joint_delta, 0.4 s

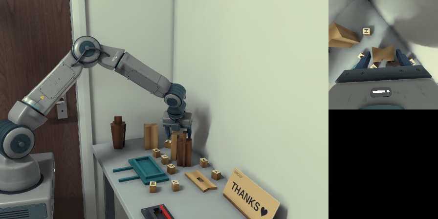R joints -30 44 -38 88 -120 -56 -96, 671 137 101, 20 38 -90, 89 -46 1, 75. Torso joints 457. Camera 257 -1215 703, 24 91 -33, 97 -25 1

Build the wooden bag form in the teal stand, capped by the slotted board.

R498493495496492492509468
